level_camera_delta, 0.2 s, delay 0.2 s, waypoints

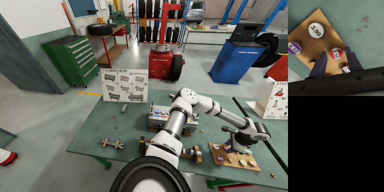R 519 645 207, 0 100 1, 51 -1 86, 42. Base. Camera 1478, 0 69 72, 100 0 0

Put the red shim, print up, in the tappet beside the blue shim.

R500500500500499500460 B500500500
